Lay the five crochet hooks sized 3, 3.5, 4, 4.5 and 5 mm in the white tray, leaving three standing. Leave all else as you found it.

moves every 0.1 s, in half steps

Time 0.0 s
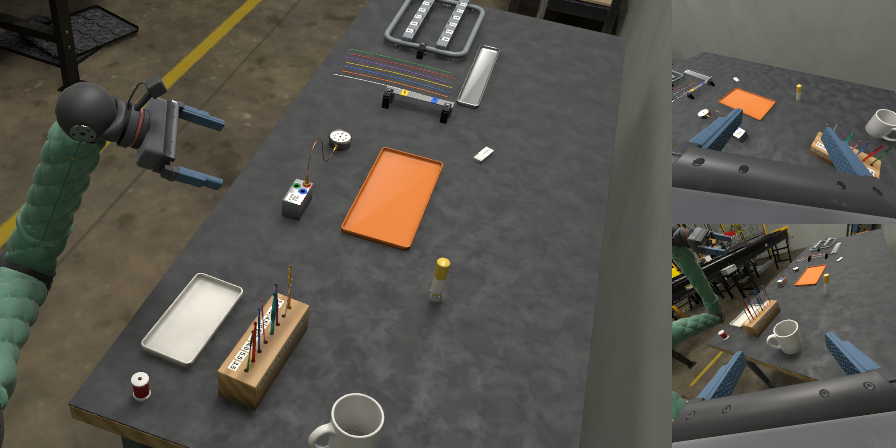C541 R540716379479538590598505520110e538797258 L469689504589542519508527404110e370777514

R499498496 L499496496
hold
R499498498
L497498499
Re494500500 Le502506493
hold
Re490498497 Le500504489
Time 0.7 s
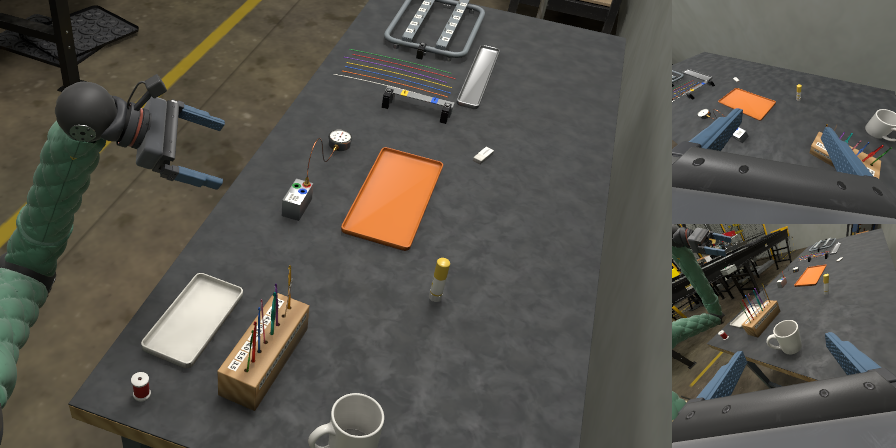C541 R540716379479537590598506520110e537797258 L469689504589542519508527404110e370778514

Re488496496 L499498496e499506487
Re488494496 Le499504487
Re487498494 Le501506487
Re485496495 Le501504485
Re485494495 Le500504483
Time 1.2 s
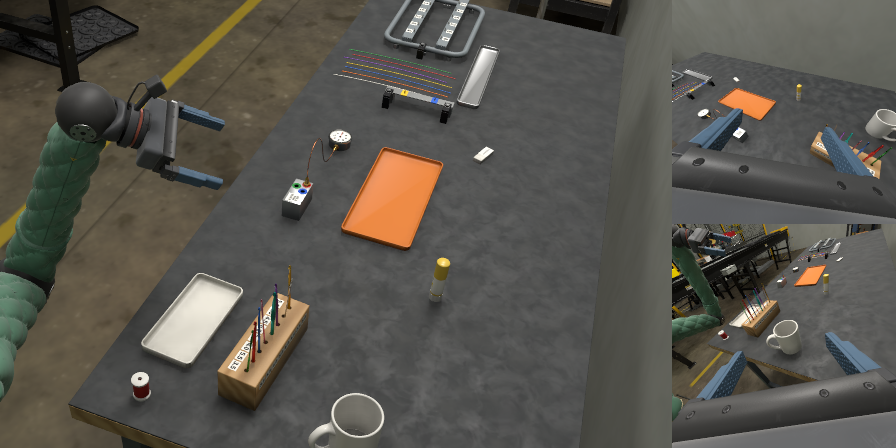C541 R540716379479537590598506520110e534795256 L469689504589542519508527404110e370779510

Re483492494 L499498496e499506481
R497500497e482492492 Le499504479
Re480490493 Le499504479
Re480490493 Le498504477
R499498498e479488491 Le496502474
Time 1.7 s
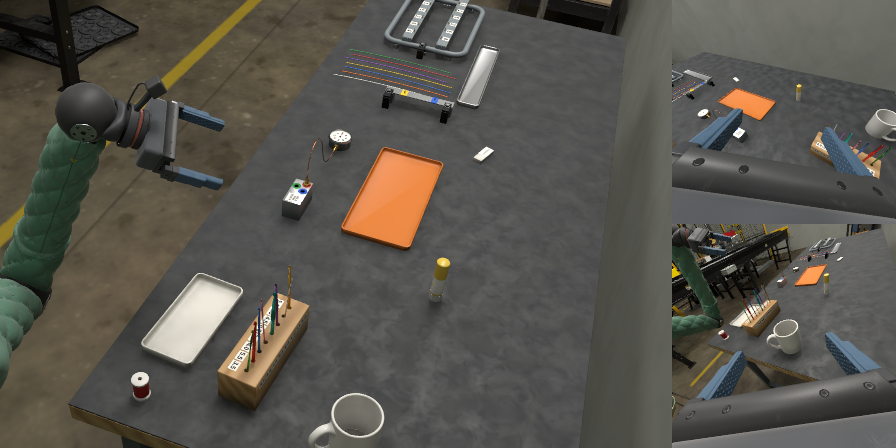C541 R540716379479537590598505520110e529792253 L469689504589542519508527404110e370779505

Re478486491 Le496502472
Re475484490 Le497502469
Re475484490 Le494502468
Re475482490 Le494500466
Re475482490 Le494498466
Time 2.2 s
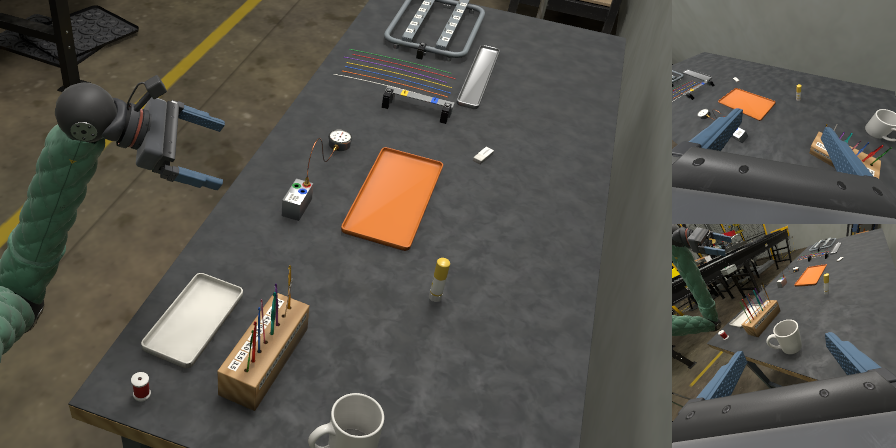C541 R540716379479537590598505520110e522788249 L469689504589542519508527404110e369779497

Re475480490 Le493498464
Re475480490 Le493496464
Re475478490 Le490494463
Re475478490 Le490494461
Re475478490 Le490494461
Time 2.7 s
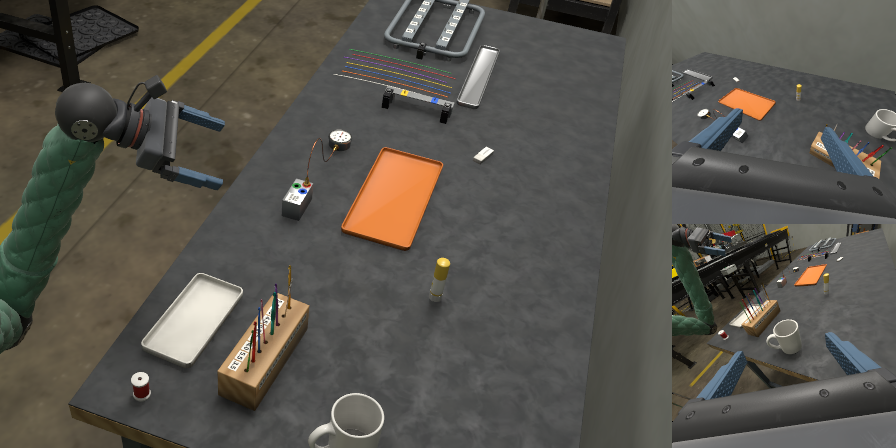C541 R540716379479537590598506520110e515782246 L469689504589542519508527404110e366778487

Re475476490 Le490492461
Re476476492 Le490490461
Re476474492 Le490488461
Re476476492 Le489488459
Re476474494 Le490488461
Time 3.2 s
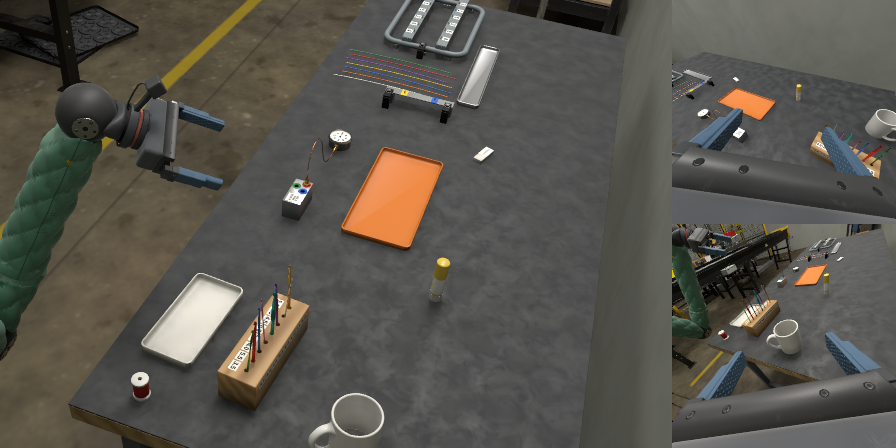C541 R540716379479537590598506520110e508775243 L469689504589542519508527404110e363776476

Re476474494 Le490486461
Re476472494 Le489484459
Re476472494 Le489482459
Re478472493 Le490482461
Re478472493 Le490482463
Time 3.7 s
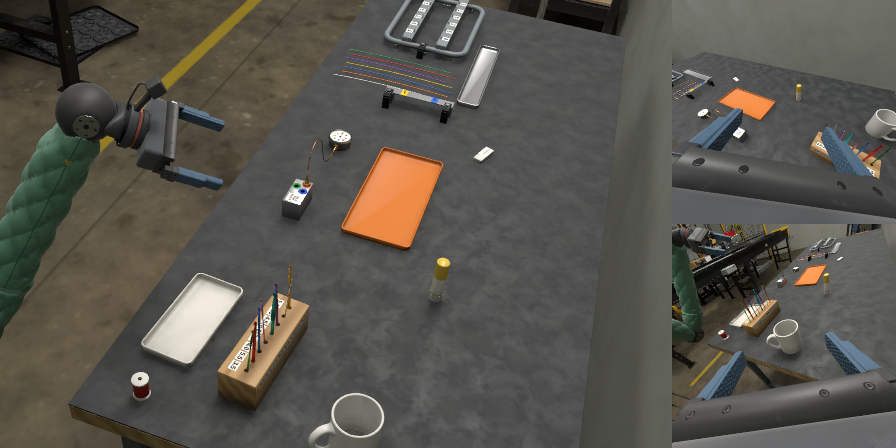C541 R540716379479537590598506520110e501767240 L469689504589542519508527404110e360771464

Re479472495 Le490480463
Re479470495 Le490478463
Re479470495 Le490478463
Re481470496 Le492476462
Re480470497 Le491476465
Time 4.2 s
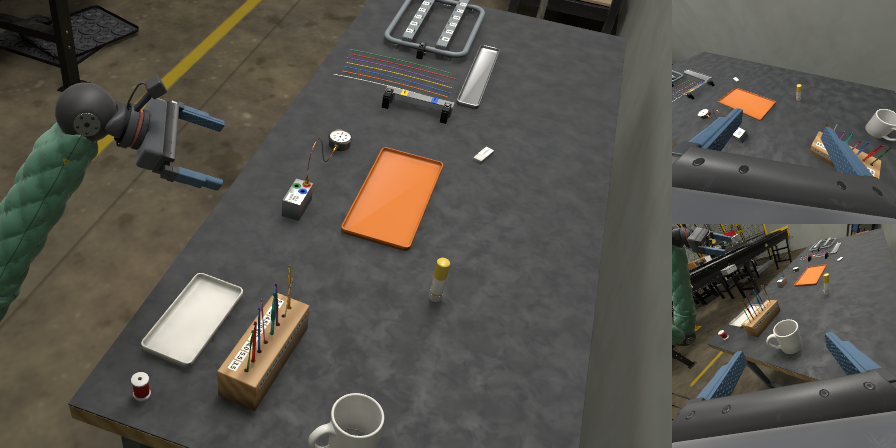C541 R540716379479537590598506520110e494760237 L469689504589542519508527404110e356766453

Re481470496 Le493474464
Re482470498 Le493474464
Re482470498 Le494474466
R499496498e487474499 Le495476474
Re489478500 L499496498e496480478
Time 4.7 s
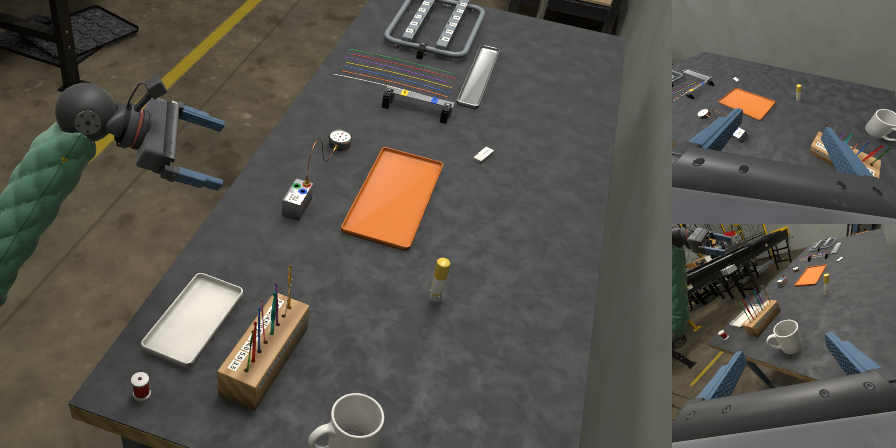C541 R540716379479537590598506520110e489752236 L469689504589542519508527404110e353759443

Re490480502 Le497482482
Re492482501 Le498482484
R499496496e494484500 Le499486485
Re494486500 Le500486489
L499494496
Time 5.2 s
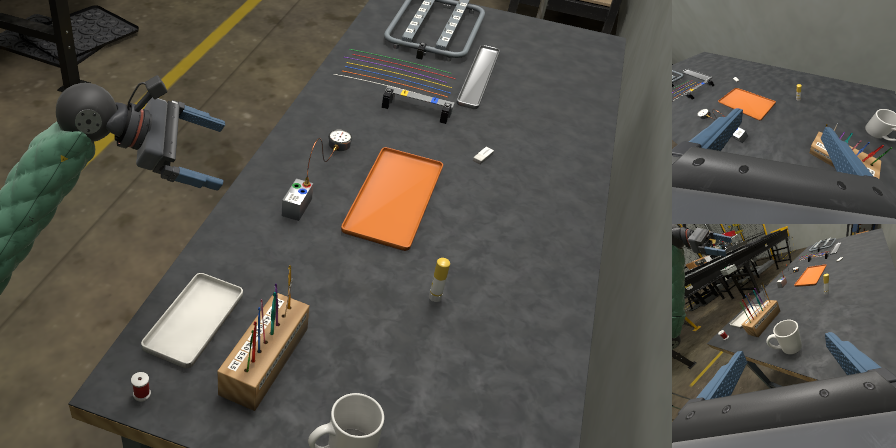C541 R540716379479537590598505520110e486747235 L469689504589542519508527404110e352755438

Re497490503 Le502490493
hold
Re499490503 Le502492495
hold
hold
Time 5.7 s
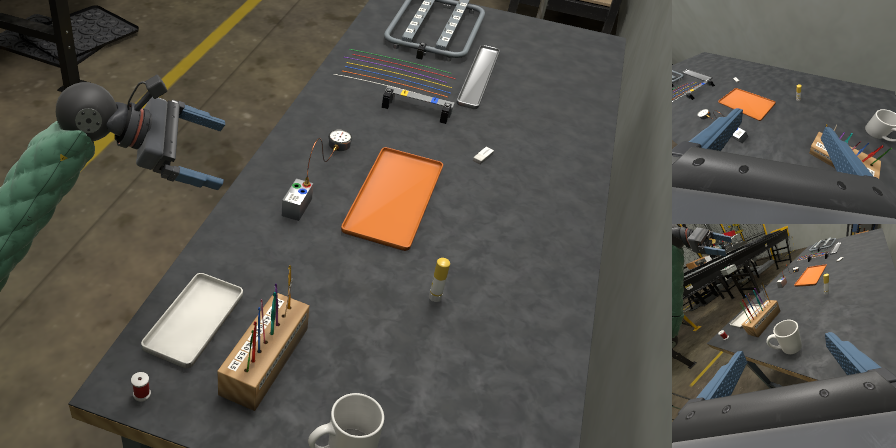C541 R540716379479538590598506520110e485745235 L469689504589542519508527404110e351753435

hold
hold
L499506492498504501500
L502522482496510501500
L505544468492520501500
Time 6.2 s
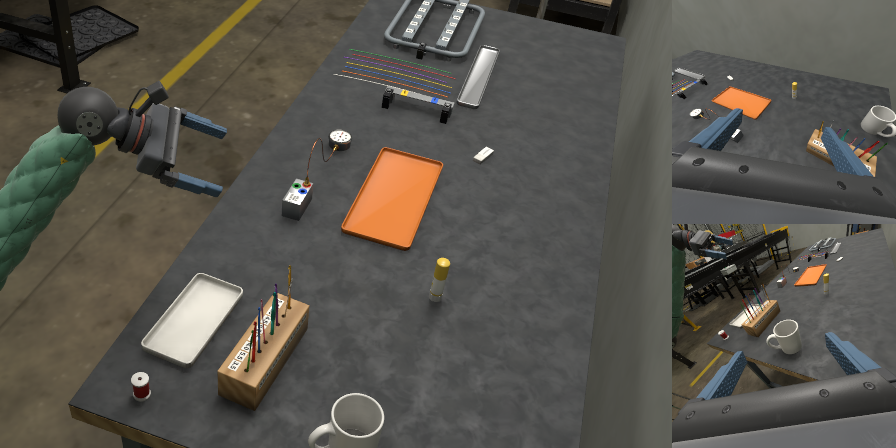C541 R540716379479538590598506520110e485745235 L470693502589543513502525403110e350753434

L508562459488528502500
L509574452484532504500
L511580449484534504500e484498480
L509578450484534502500e491500482
L509578450484534502500e490498491
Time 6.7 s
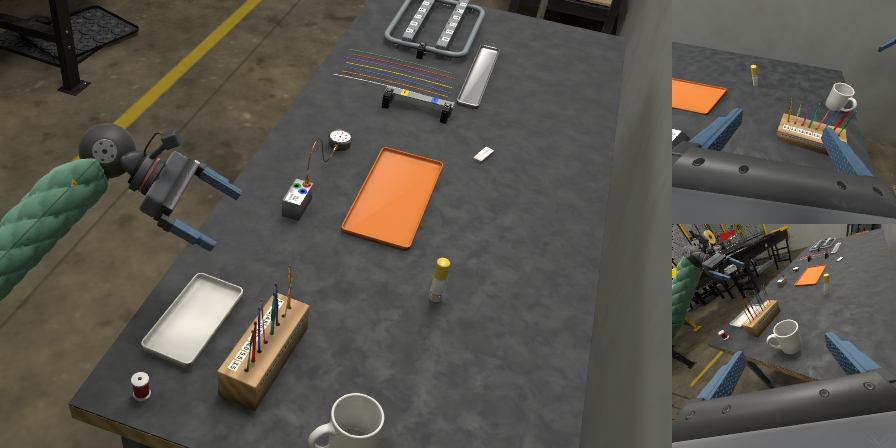C541 R540716379479538590598505520110e485745235 L473712490588545483475512404110e344752428

L507574450484532504500e491498499
L506568455486530503500e497498503
L504550466490522502500e500500506
L500530478494514502500e503500507
L499512487
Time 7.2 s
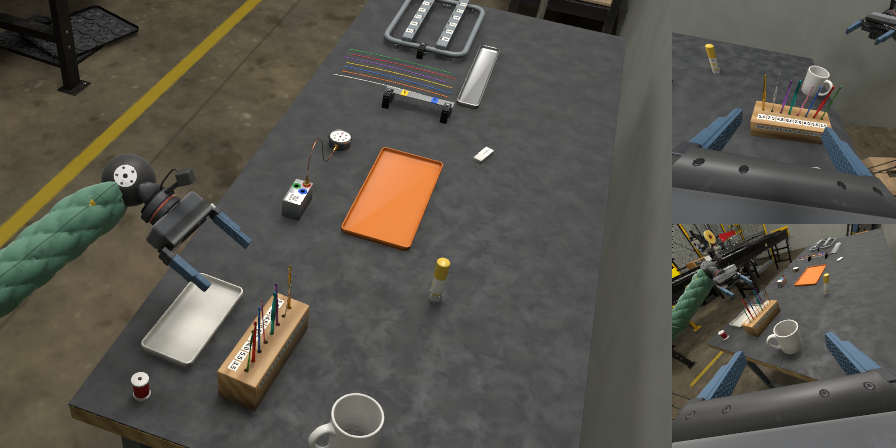C541 R540716379479538590598506520110e485745235 L474729480579544458453500412110e342752428

hold
L499496498500500500500
L497496499
L499496496500500500460
L503496490500500500460
L506494481500498500460
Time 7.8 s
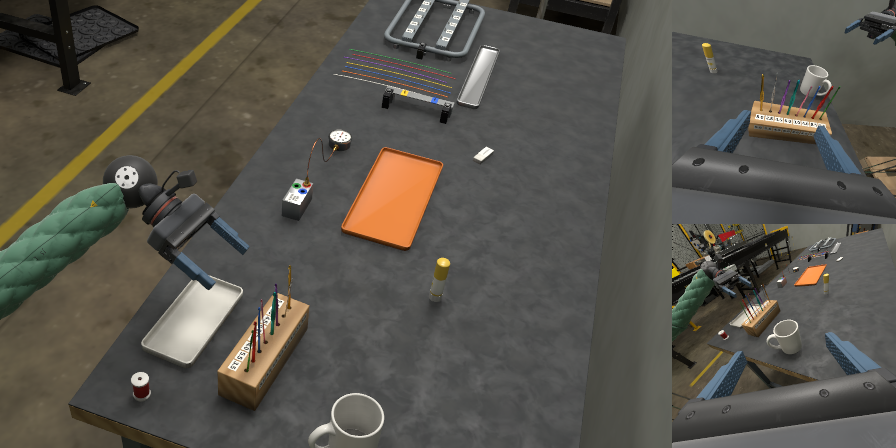C541 R540716379479538590598506520110e485745235 L475729479579544458453500412078e342752427

L512492463500496500460
L518490446502494499460
L522490440502492499460
L522488445500492500460e516514462
L516490458500494500464e517512470
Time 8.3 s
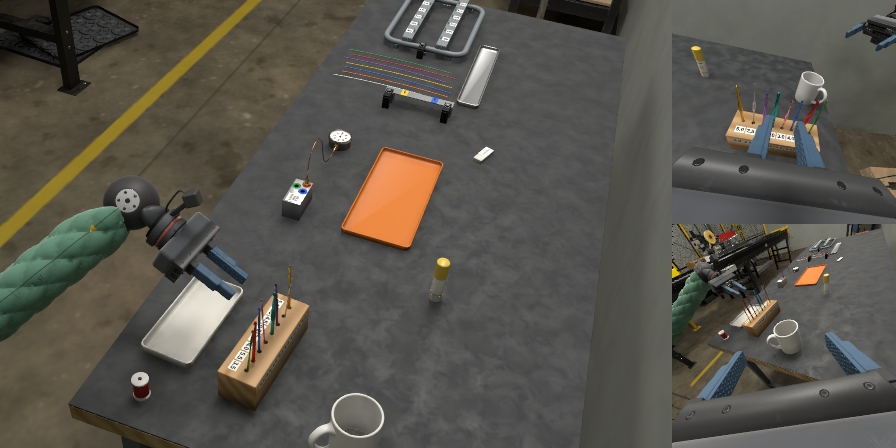C541 R540716378479538590598506520110e485745235 L480727466582544463459500409030e343754419

L508494476
L501496487
hold
R497496499
hold
L499498498
hold
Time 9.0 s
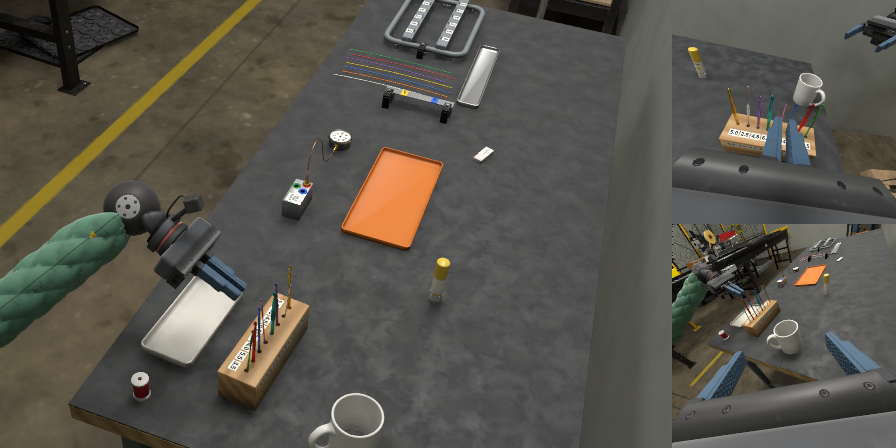C541 R540716379479538590598506520110e485745235 L481727464582544463459501409007e343755416

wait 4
L497494497
hold
hold
hold
L506502498500502500500
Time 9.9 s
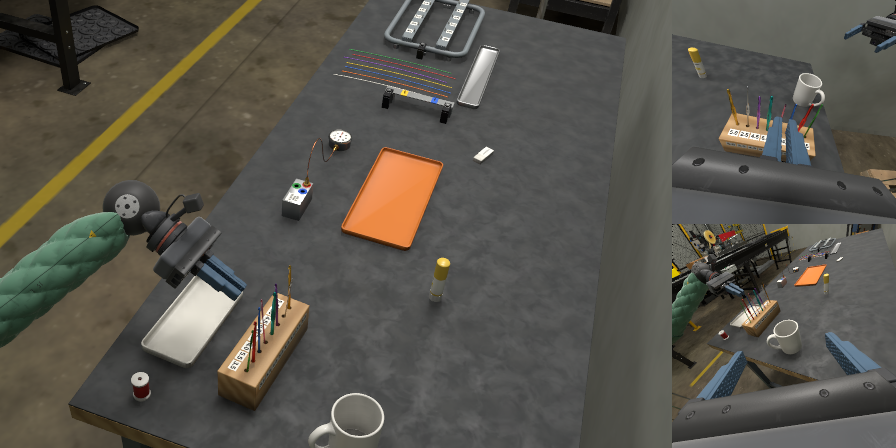C541 R540716379479538590598506520110e485745235 L481727464582544463459501409007e343755416

L515506494500504500500
L526512490502508499500
L534518487502510499500
L531516486500508500500
L526512484
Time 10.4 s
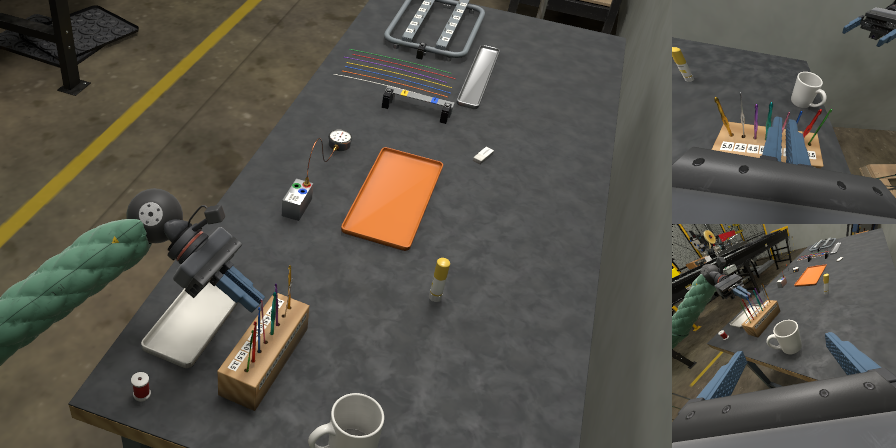C541 R540716379479538590598506520110e485745235 L489732461579544458453501412007e348756420

L518508485
L513506489e519508493
L506502493
hold
hold
L500496500500500500493
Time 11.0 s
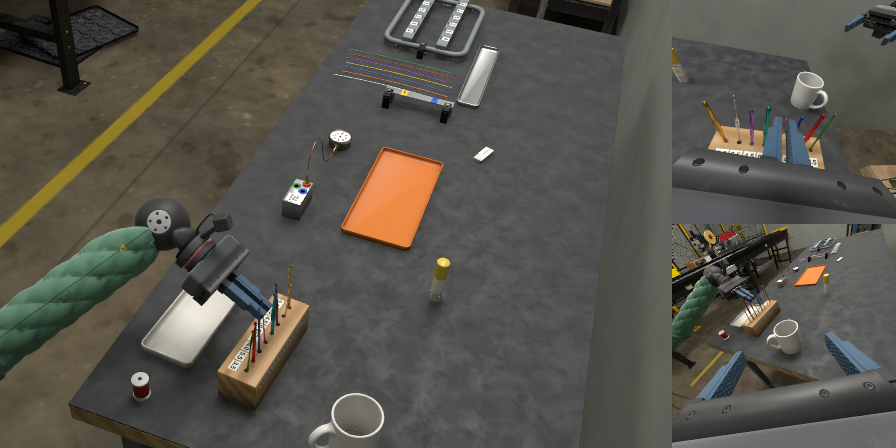C541 R540716379479538590598506520110e485745235 L492733459579544458453501412007e351757419

hold
hold
L497498499
hold
hold
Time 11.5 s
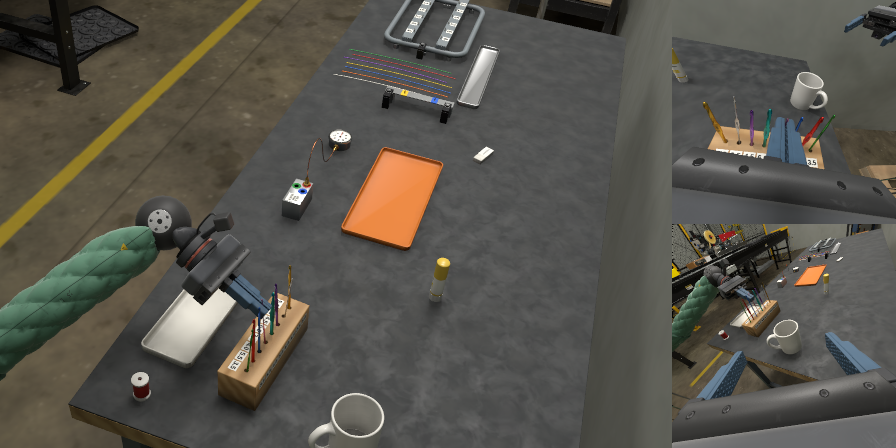C541 R540716379479537590598506520110e485745235 L492733459579544458453500412001e351757419

L497496499
L497484499
L497468499
L496444500
L496428500e522498535
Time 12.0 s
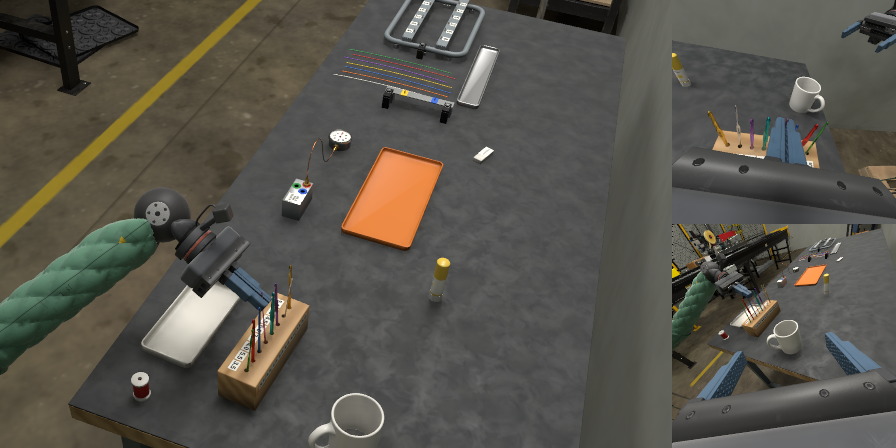C541 R540716379479538590598506520110e485745235 L491727459579544458453501412001e351756422

L496426500e525498538
L496434500502502499500e522496541
L484444504510508503500e509486558
L471456509520514507500
L457484512530522510500
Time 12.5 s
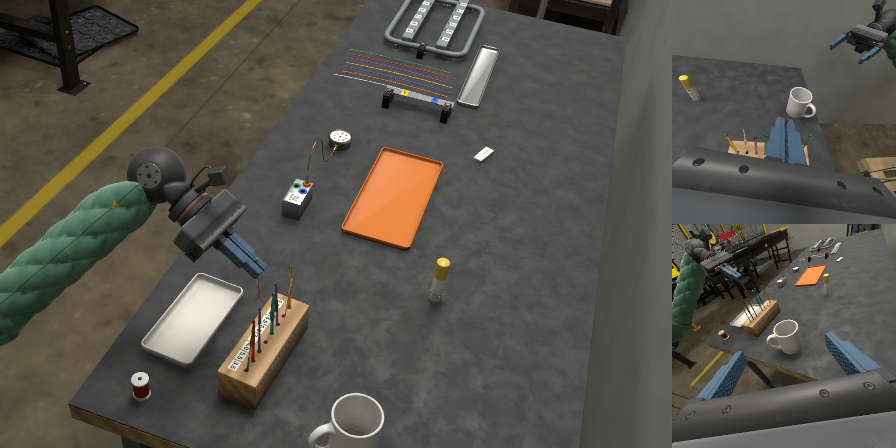C541 R540716379479537590598506520110e485745235 L488711461576549457448506415001e353753436

L445510514539528513500
L441534514544532515500
L442548511548534518500e444444568
L444554510549536518500e446444561
L446556510552538519500e445440559
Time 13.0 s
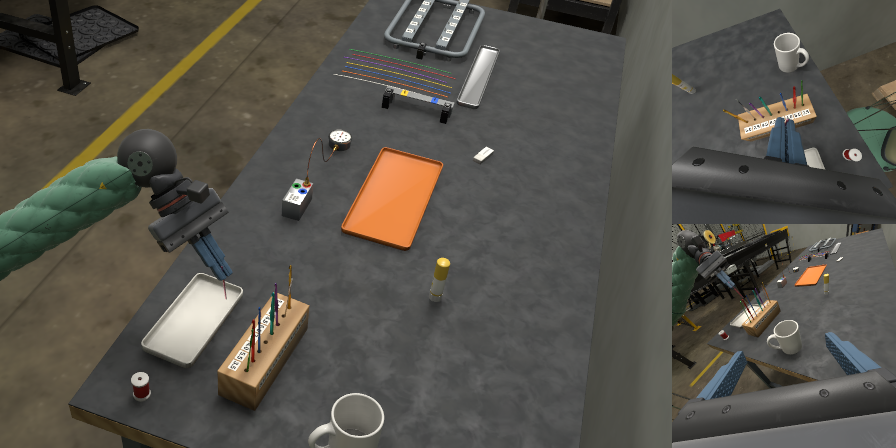C541 R540716379479538590598505520110e485745235 L473721465555576464424527441001e337739454

L445558512552536519500
L447558512550536520500
L445558512553536521500
L447552513550536520500
L447554513550536520500e459432545
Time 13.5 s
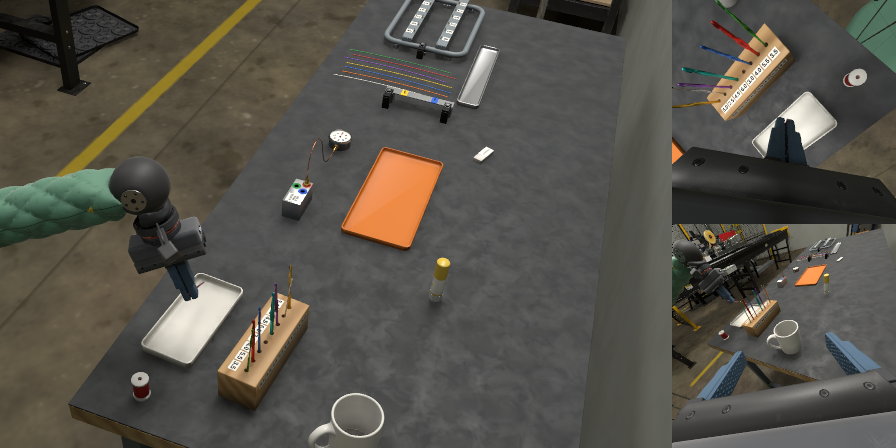C541 R540716379479538590598506520110e485745235 L460736468533594489406530482001e321719468

L450554515551536517500e468434540
L454554513552536519500e474434544
L460554513550534520500e485440546
L470550511545532517500e497452542
L479542508537526514500e506470534
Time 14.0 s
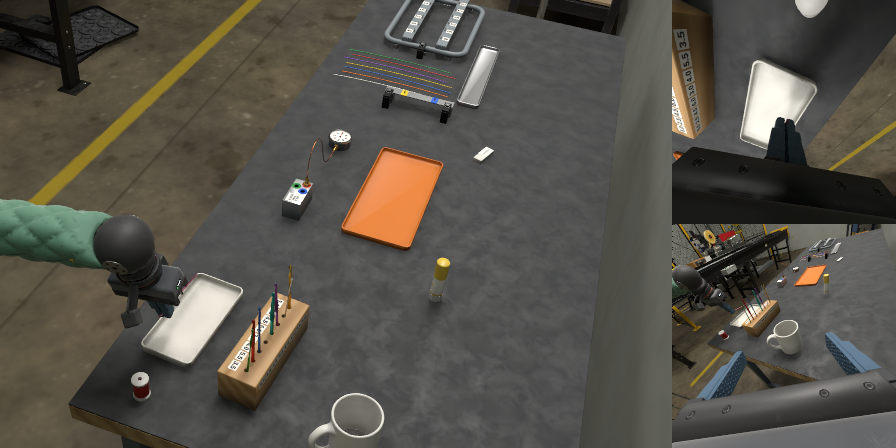C541 R540716379479538590598506520110e485745235 L448753473518594529405509529001e314703478

L489530504527518509500
L494518502515512505500
L497504499507506502500
L497498497
hold
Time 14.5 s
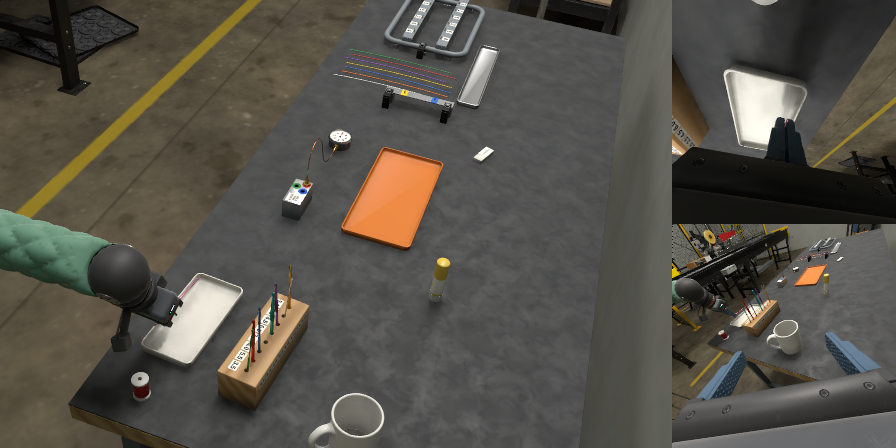C541 R540716379479538590598506520110e485745235 L446758474517590540408500539001e315700482

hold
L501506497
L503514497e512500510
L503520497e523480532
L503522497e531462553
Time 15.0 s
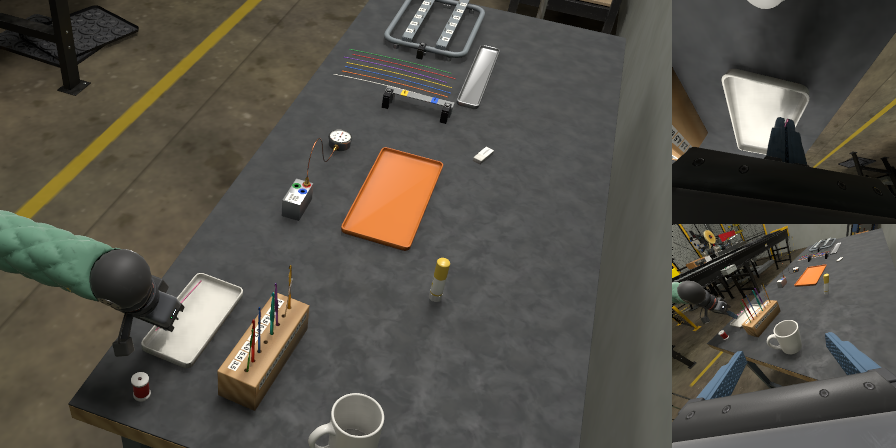C541 R540716379479538590598506520110e485745235 L447760474517590540408500539001e317698485

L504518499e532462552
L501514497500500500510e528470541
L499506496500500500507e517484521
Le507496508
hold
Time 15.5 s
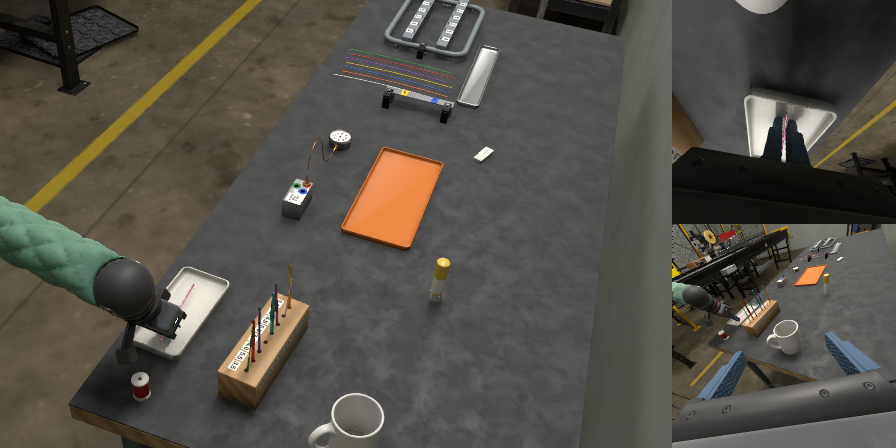C541 R540716379479538590598506520110e485745235 L447765474517590540408500539007e322691493

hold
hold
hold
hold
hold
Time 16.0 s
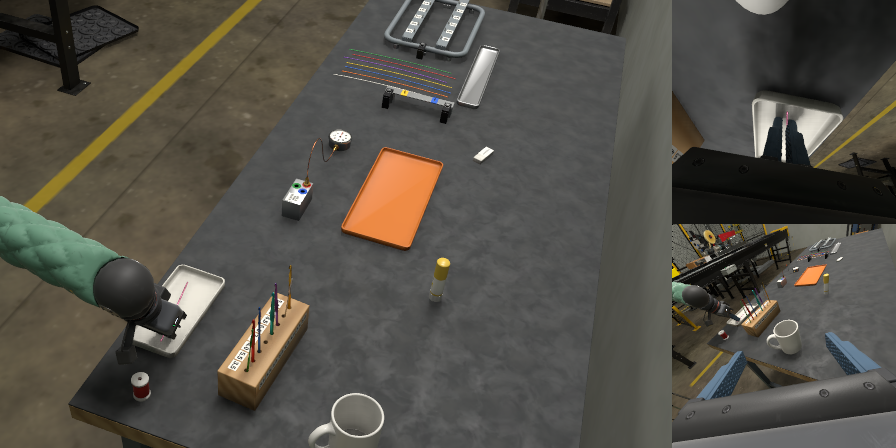C541 R540716379479538590598506520110e485745235 L448765474517590540408500539007e322691493

hold
hold
L499484498497498499500
L499472496492494497500
L499462492478484491500e481494490
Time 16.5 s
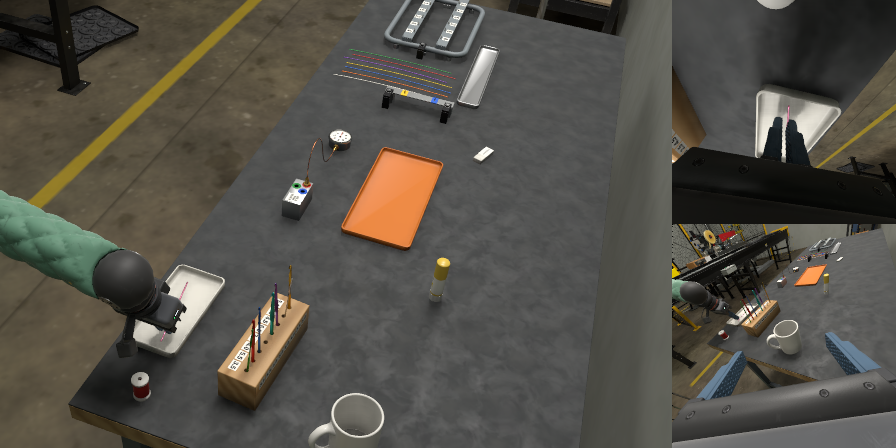C541 R540716379479538590598506520110e485745235 L448762474517591538407502537007e321690493

L501456487463472486500e467510470
L508452482455466483500e465526458
L516454479452466482500e473538452
L521456475452464482500e481548449
L525458471454464481500e491556448
